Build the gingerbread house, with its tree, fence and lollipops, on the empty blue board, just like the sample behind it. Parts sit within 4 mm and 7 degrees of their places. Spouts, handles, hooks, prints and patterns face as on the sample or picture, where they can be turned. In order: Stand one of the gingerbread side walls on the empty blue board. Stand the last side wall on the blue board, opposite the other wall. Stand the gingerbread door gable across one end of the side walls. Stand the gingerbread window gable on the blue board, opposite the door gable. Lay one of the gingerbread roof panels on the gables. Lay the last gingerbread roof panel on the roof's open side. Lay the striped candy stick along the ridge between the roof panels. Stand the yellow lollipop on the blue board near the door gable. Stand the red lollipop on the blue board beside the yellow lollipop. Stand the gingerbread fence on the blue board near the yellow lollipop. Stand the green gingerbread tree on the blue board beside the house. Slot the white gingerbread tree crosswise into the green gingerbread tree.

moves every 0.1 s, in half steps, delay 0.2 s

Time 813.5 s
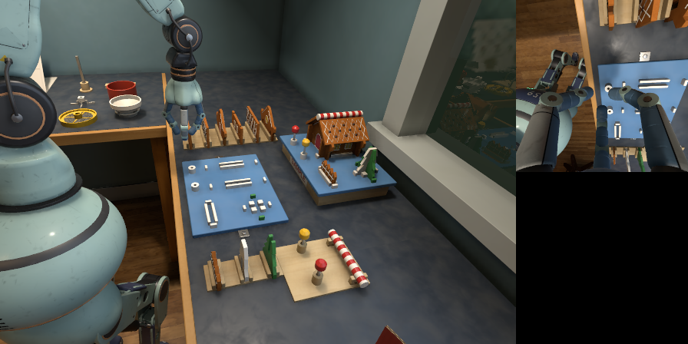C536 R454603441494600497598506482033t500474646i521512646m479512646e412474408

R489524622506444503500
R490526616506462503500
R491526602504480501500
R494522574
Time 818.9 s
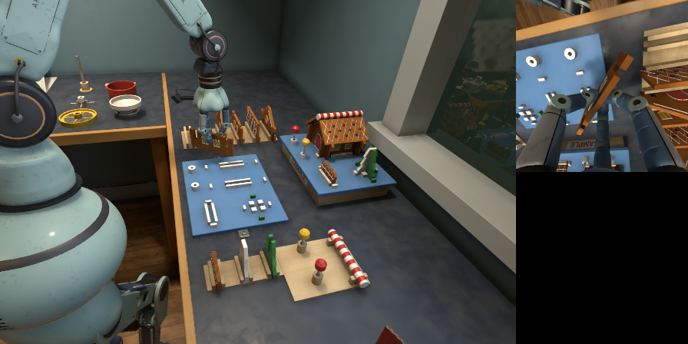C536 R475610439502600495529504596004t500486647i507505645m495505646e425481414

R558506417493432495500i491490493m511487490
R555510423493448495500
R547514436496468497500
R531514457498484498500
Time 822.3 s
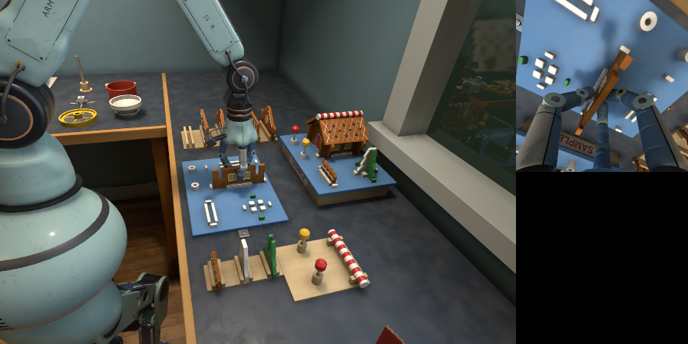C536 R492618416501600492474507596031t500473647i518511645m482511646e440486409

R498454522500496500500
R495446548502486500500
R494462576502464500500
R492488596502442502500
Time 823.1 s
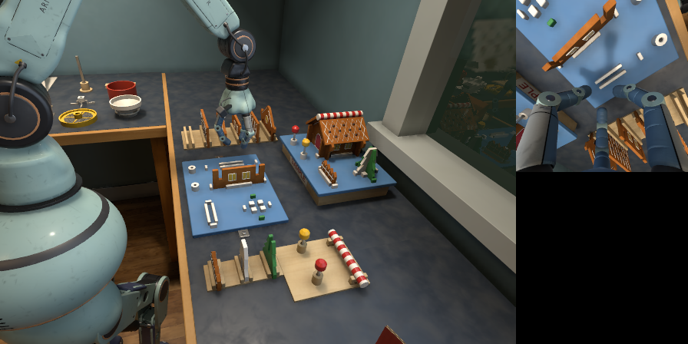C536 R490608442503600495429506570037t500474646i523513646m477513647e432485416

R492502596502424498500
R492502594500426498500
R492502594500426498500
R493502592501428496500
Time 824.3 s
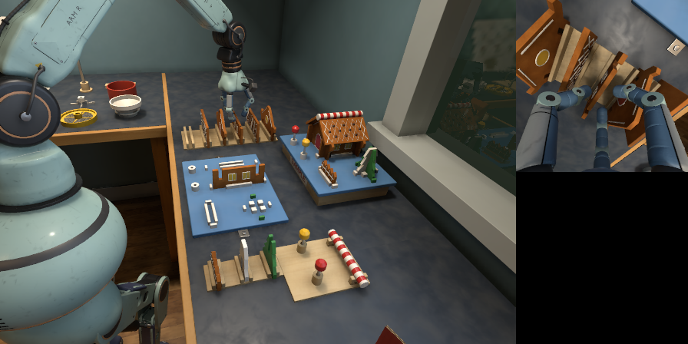C536 R486612487508600502404508473037t500474646i523513646m477513647e433498434

hold
R502506498t500505500i497498500m505497499
R502514498500502500500
R502528500t500505500i497498500m505497500
R500536500t500505500i497498500m504498500
R500532500t500505500i497498500m504498500
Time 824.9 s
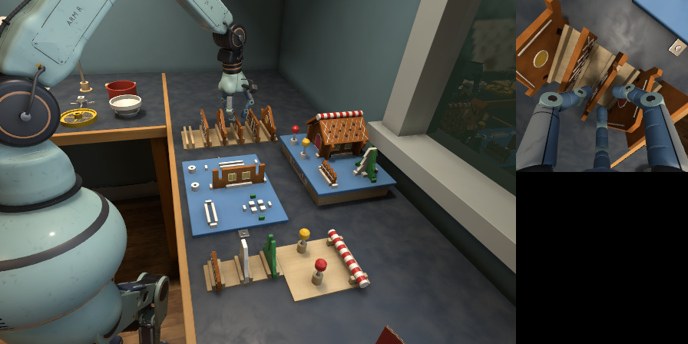C536 R487614487508600502404508474030t500478646i521512646m481511646e434499435

R500520500t500505500i497498500m504497500
R500508500t500505500i496498500m504498500
Rt500505500i496498500m504498500
Rt500505500i496498500m504498500
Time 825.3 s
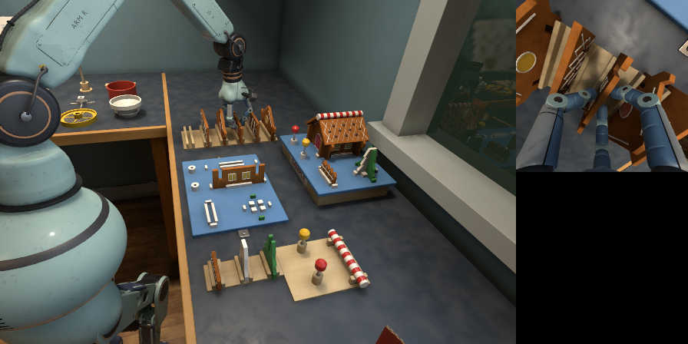C536 R487620487508600502404508474020t500484647i518510646m485509647e435501437

Rt500499500i496498500m504497500
Rt500499500m505496500
Ri496497500m505496499
Ri496497500m501499499
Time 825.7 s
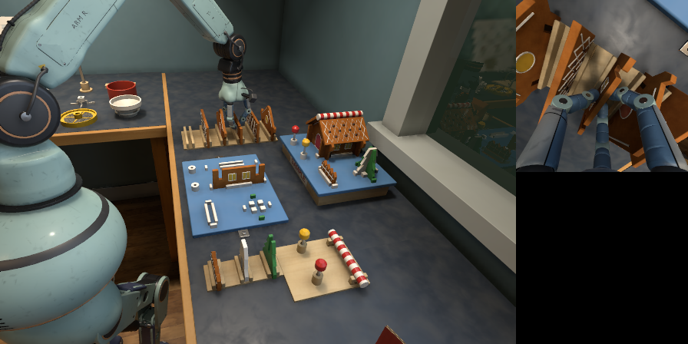C536 R487620487508600502404508474014t500485647i514508647m488508647e435501437

Ri496497500
Ri496497500
Ri495497500
Rt500502499i499499499
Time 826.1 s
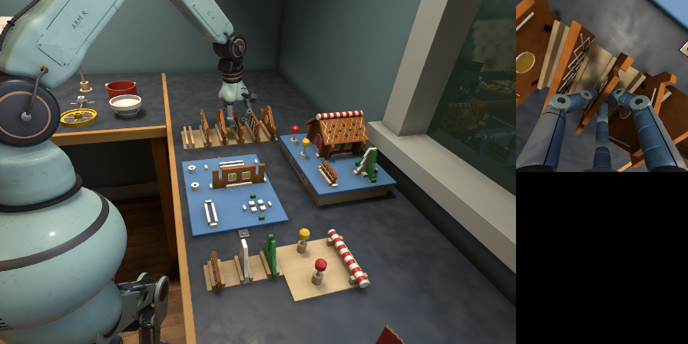C536 R487620487508600502404508474010t500484647i510506647m490507647e435501437

Rt500507497i494496496m506495497
R500498500t500512494i489492491m512492492
R500488500t500515493i485489489m516490490
R500474498t500514493i486490490
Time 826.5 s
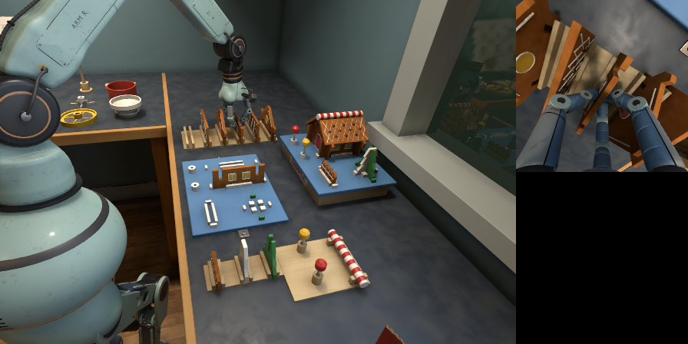C536 R487620487508600502404508474007t500485647i507506646m492506646e435501437

R500456480500508500500
R500446459500522500500
R499462441502544500500
R499484433502562502500
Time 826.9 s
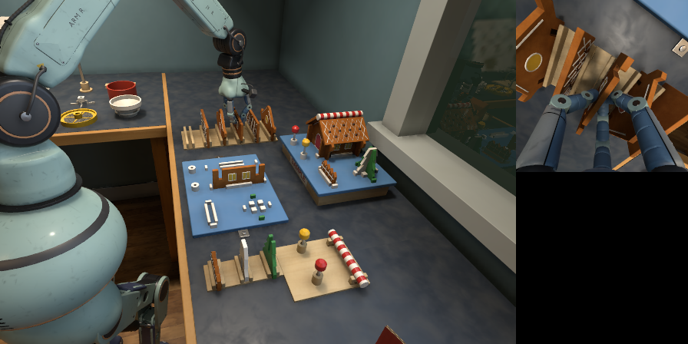C536 R487613484508600502403508478004t500486647i506505645m494505645e432495432

R499498433502572502500
R499502433500574500500
R498504435500572500500
R500502435502572500500
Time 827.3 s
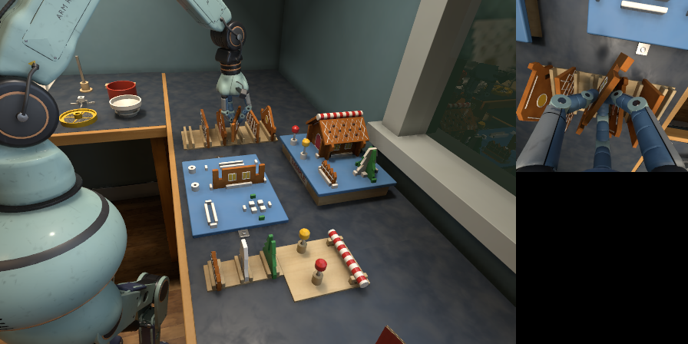C536 R486610470508600500403507525004t500486647i506505645m494505645e431490426

R500502435500572498500
R500502435500572498500
R498504435500574498500
R498506435501570496500
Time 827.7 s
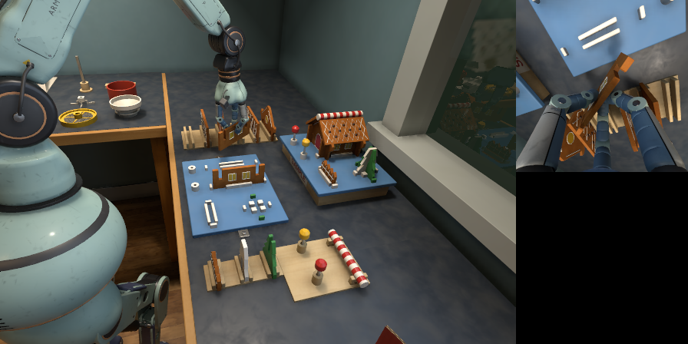C536 R486610455508600497430508571004t500486647i506505645m494505645e430486421

R500508437501554496500
R499512443500536498500
R499514461500518500500
R501512482500506500500
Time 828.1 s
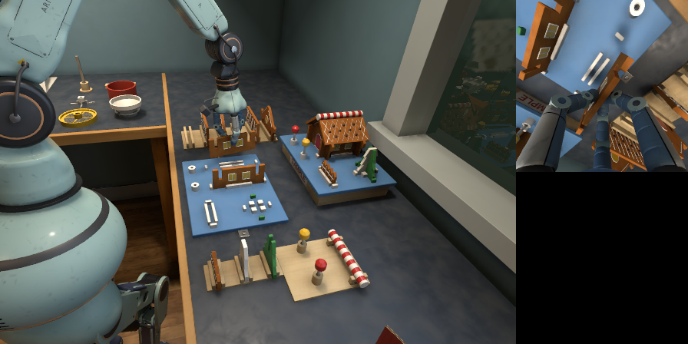C536 R486612441508600494469508595004t500486647i506505645m494505645e430484416

R501508494
R500504498
hold
hold
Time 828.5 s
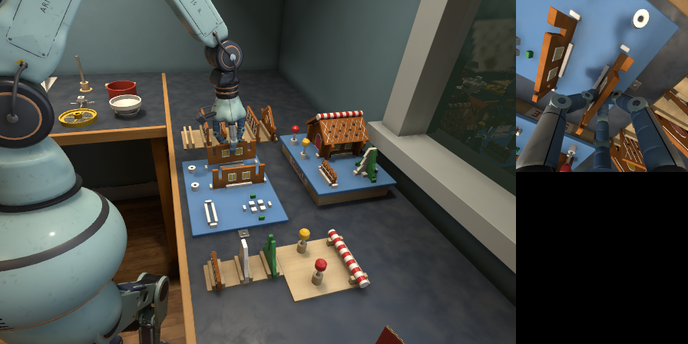C536 R486614437508600494474508596004t500486647i506505645m494505645e431484416

R498502502498500498500
R498504502
R500506502500500498500
R500510500
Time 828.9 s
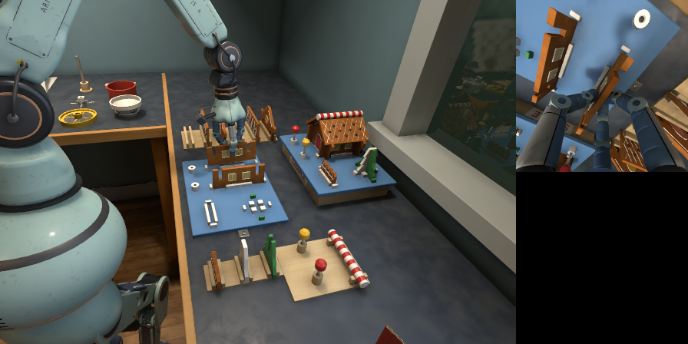C536 R486614437509599493474509596004t500486647i506505645m494505645e431484416

R496512497
R494510497
R498508500499500504500
R502506502499500506500
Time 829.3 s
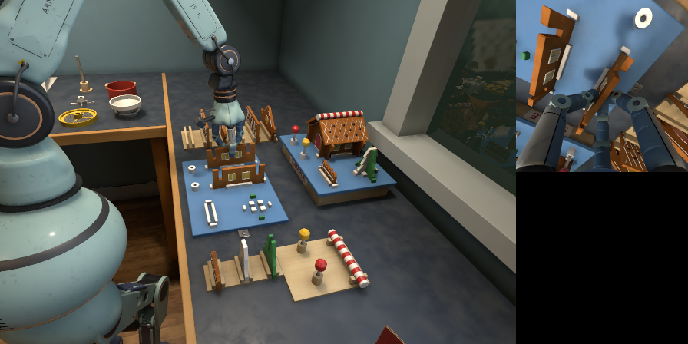C536 R485617437509599494474509596004t500486647i506505645m494505645e432485417

R506506503497500507500
R506506501497500507500
hold
hold
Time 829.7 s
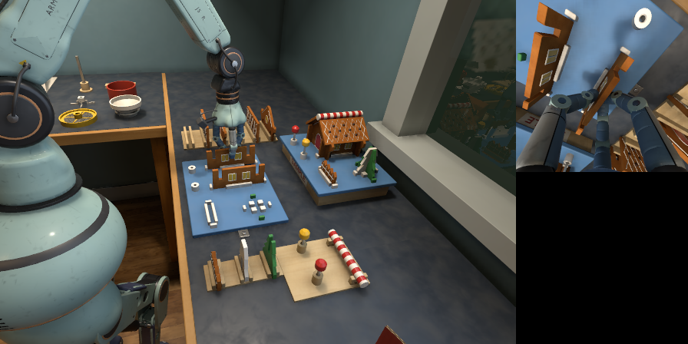C536 R486618437504600492473509596004t500486647i506505645m494505645e434487418

hold
R500502500i487491491
Rt500507496i494495495m505495495
R500502500t500496499i507502500m493502500
Rt500488500i516507501m484507501
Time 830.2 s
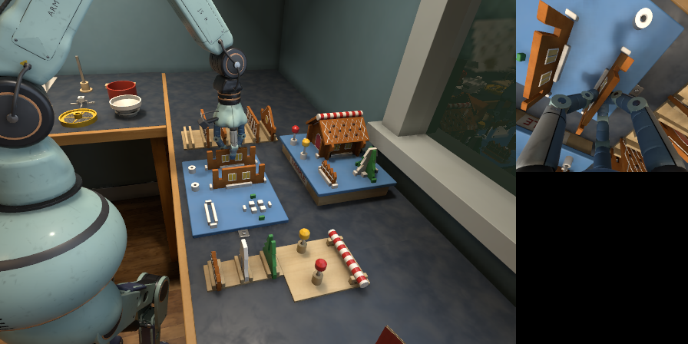C536 R486619437504600492473509596004t500486646i506505645m494505645e435487418

Rt500488500i518508502m483508502
R500498500t500490501i514507502
R500488500t500496500i506504501
R499474504m498501500
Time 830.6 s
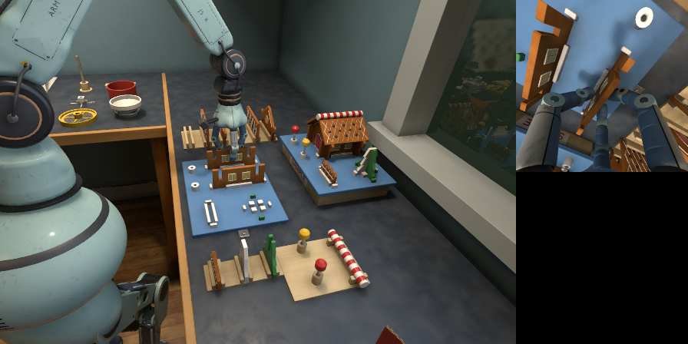C536 R486619437504600492473509596031t500475646i520511646m480511646e435487418

R495454517500506500500t500501500
R492444533502516500500
R489454549502536500500
R487470559504558501500
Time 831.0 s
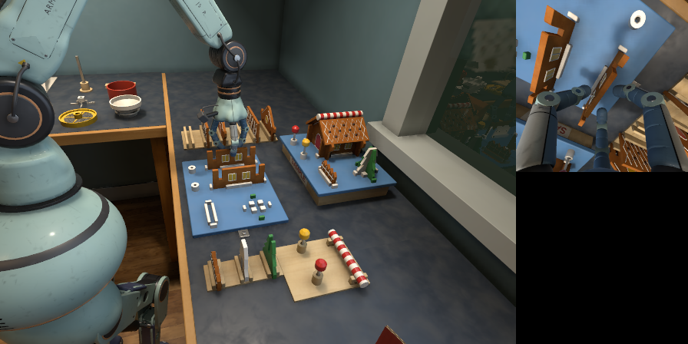C536 R485611440503600492477509597038t500473646i523514647m477513646e430484416

R488480565504570501500
R488486561504572501500
R487490557504572503500
R487490557504572503500
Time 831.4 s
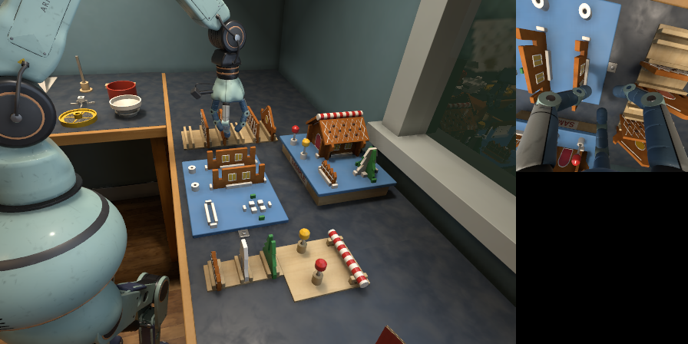C536 R483605453500600493519507598037t500474647i523514647m477513646e428485420

R487490559502572502500
R487490559500570502500
R487492557500572502500
R487494559502572502500
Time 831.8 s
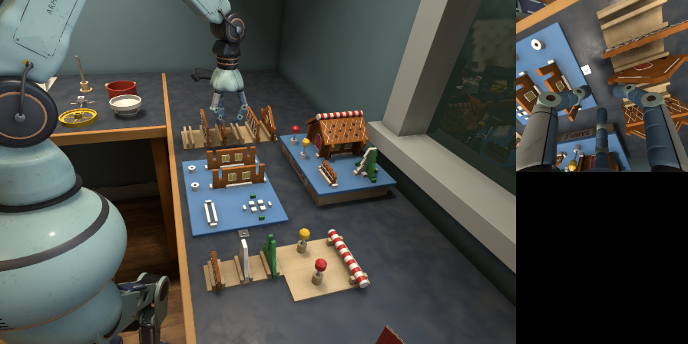C536 R480603465496600495566506574037t500474647i523514647m477513646e429487424

R486496561500560502500
R486498561499548504500
R491504547500528502500
R495508528
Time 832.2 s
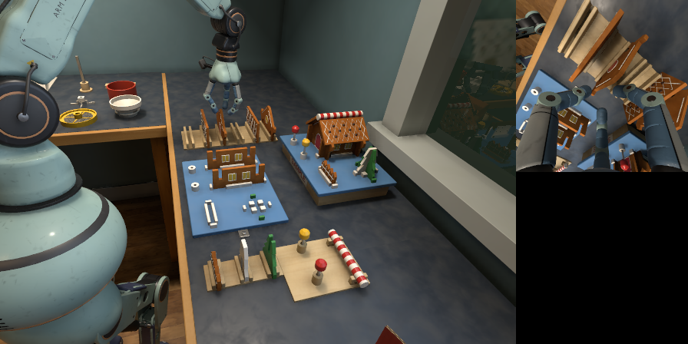C536 R477601478493600497593508535037t500474647i523514647m477513646e429491429

R497506514502502500500
hold
hold
hold
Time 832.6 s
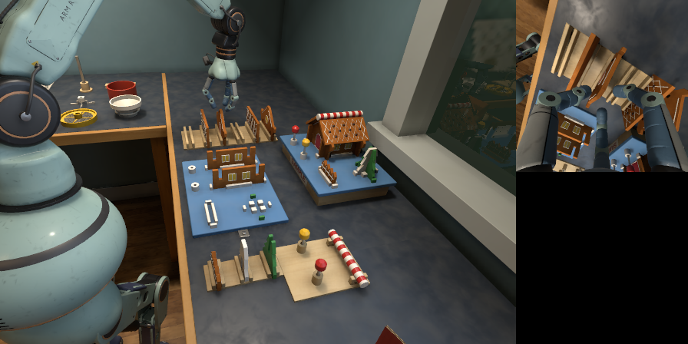C536 R476603484492600497596509526037t500474647i523514647m477513646e430493431

hold
hold
R500508500t500505500i496497500m503498501
R500516500
R500532500t500505500i496497500m504498500
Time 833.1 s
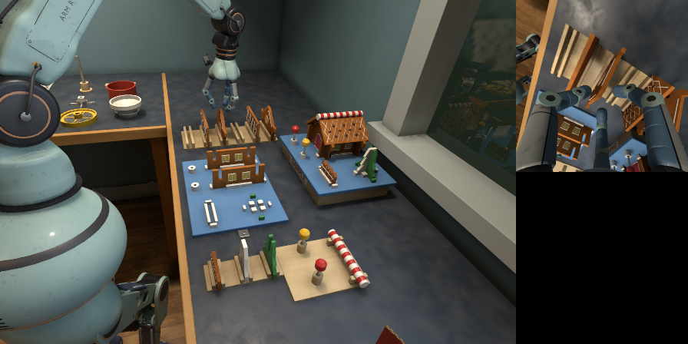C536 R476603484492600498596509527036t500475647i523513647m477513646e430493431

R500542500t500505500i495497500m505497500
R502534500t500505500i495497500m505497500
R502522500t500505500i495497500m505498500
R500510500t500505500i495497500m505497500
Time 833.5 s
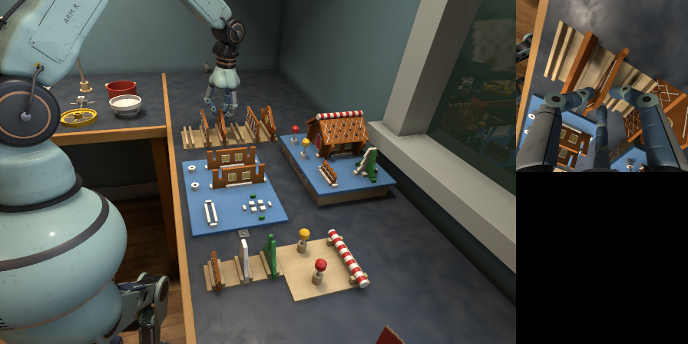C536 R476611484491600497596509527023t500481647i517510647m482510647e432496434

Rt500505500i495497500m505497500
Rt500505500i495497500m505497500
Rt500500499i495497500m505497500
Rt500499499i494496499m506497499
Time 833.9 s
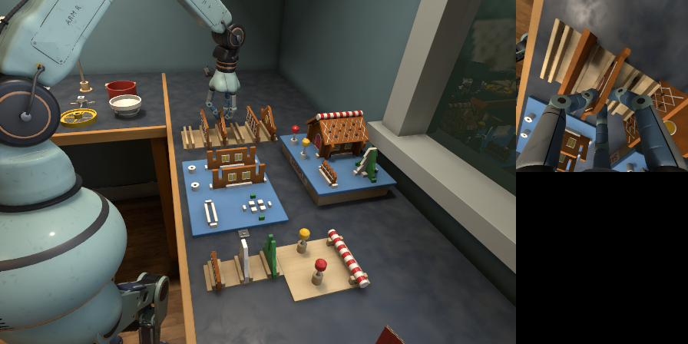C536 R476612484492600498596509527013t500486647i512507647m487508647e432497434

Ri494496499m506496499
Ri494496499m506496499
Rm505496499
Rt500506498i494496496m506496496
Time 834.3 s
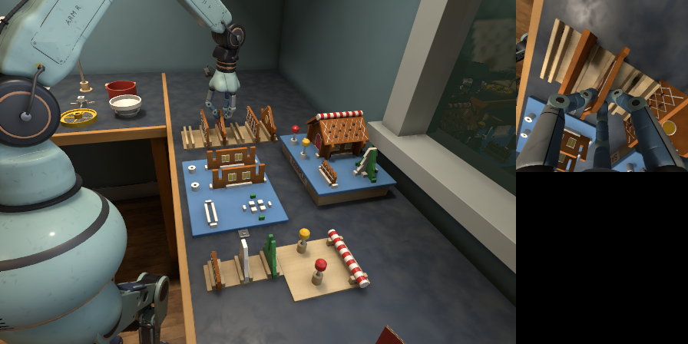C536 R476612484492600498596509527007t500483647i507505648m492505647e432497434

Rt500511495i488493491m511493492
Rt500515493i483490487m516491488
hold
R500498500t500514493i484490489m515491489
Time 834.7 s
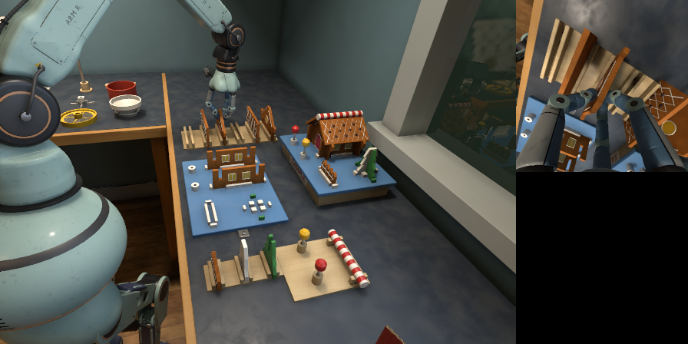C536 R476612484492600498596509527004t500484647i506504646m494504646e432497434

R500488500
R500472498
R501448486
R502430468
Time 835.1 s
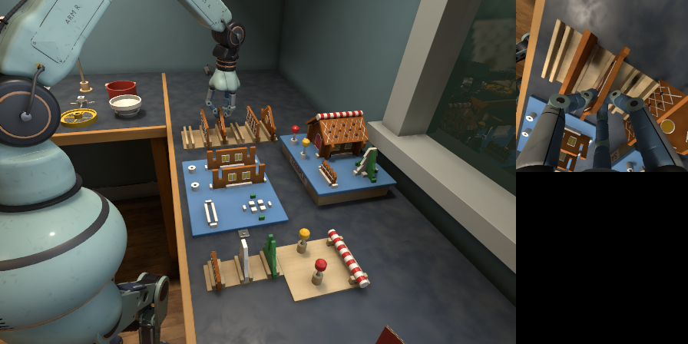C536 R476609484492600498596509527003t500485646i505504646m494504646e432496433

R502434435
R503448407
R504464391
R505478387
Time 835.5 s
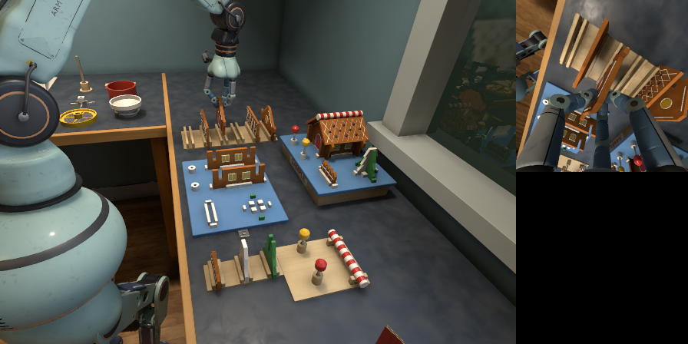C536 R476596471492600498596508527003t500485646i505504646m494504646e426486423

R506488385
R506492383
R506496385
R505500387
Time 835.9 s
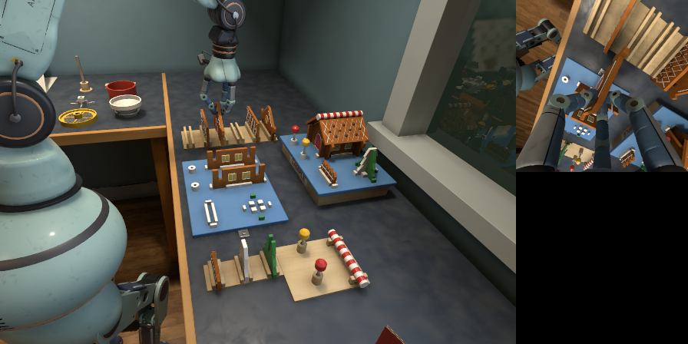C536 R478592446492600499596508527003t500485646i505504646m494504646e422478411

R504504405
R504506425
R503508454
R502508480
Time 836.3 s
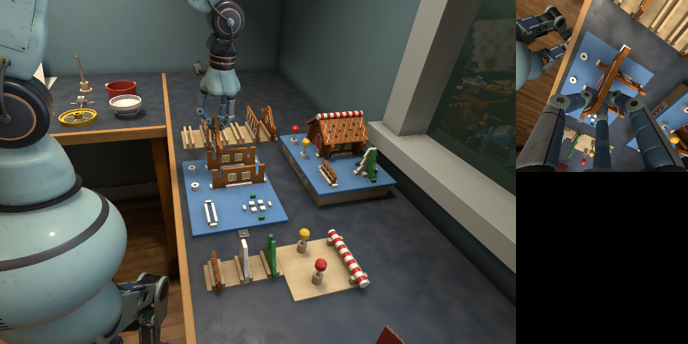C536 R478592425491600499596509527003t500485646i505504646m494504646e419475404

R501506492
hold
hold
hold
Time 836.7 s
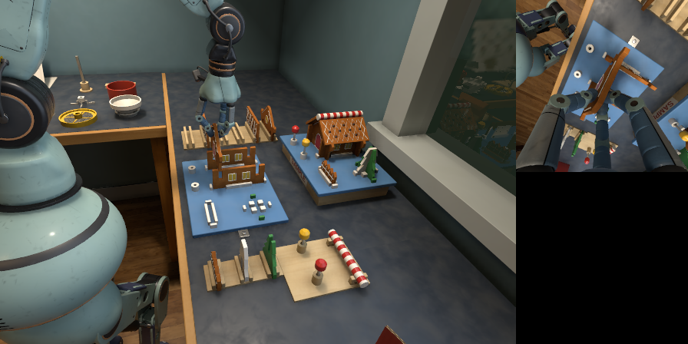C536 R479594422491600498596509527003t500485646i505504646m494504646e420475403

R502502502
R504506503
R504514501
R502522500
R500530500
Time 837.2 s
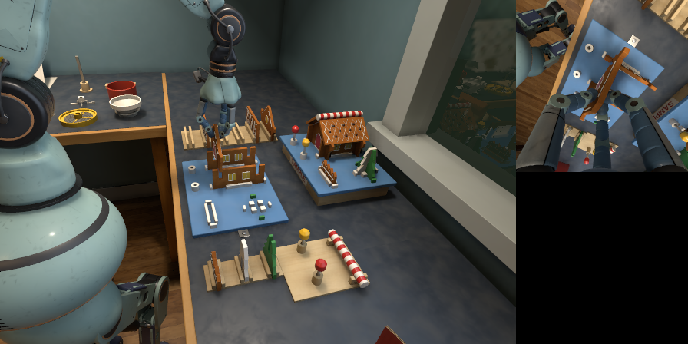C536 R479595422491600498596509527003t500485646i505504646m494504646e421475404

R500534500
R500536500
R500536500
R500532500
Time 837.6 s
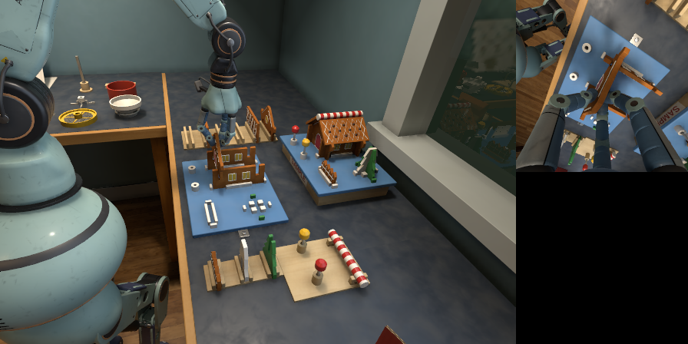C536 R479602422491600498596509527003t500485646i505504646m494504646e425478406

R500528500
R500522500
R500516500
R500510500
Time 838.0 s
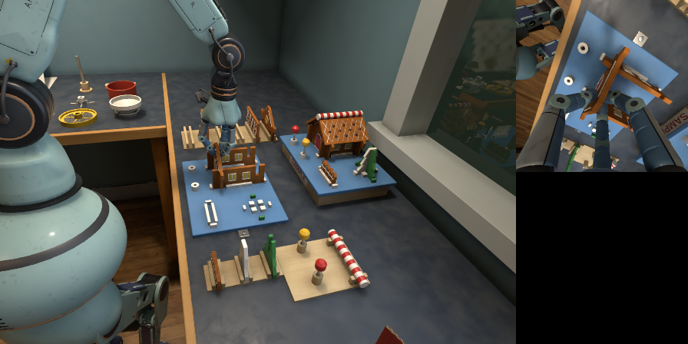C536 R479609422491600498596509527003t500485646i505504646m494504646e429480408

R500506500
hold
hold
hold
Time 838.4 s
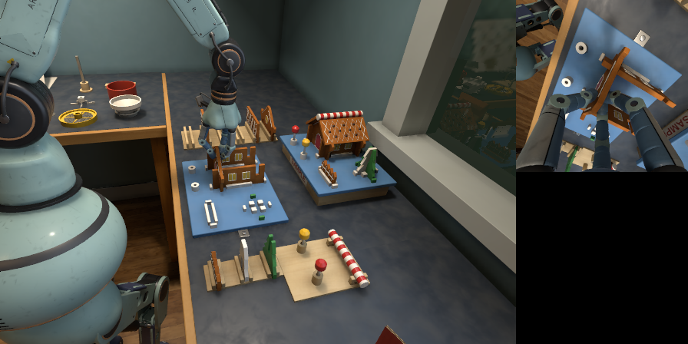C536 R479610422491600498596509527003t500485646i505504646m494504646e430481408

R500500500t500512494i486491490m513492491
R500502500t500505497i496497495m504497496
Rt500494499i510505499m490505499
Rt500489501i517509501m483509501
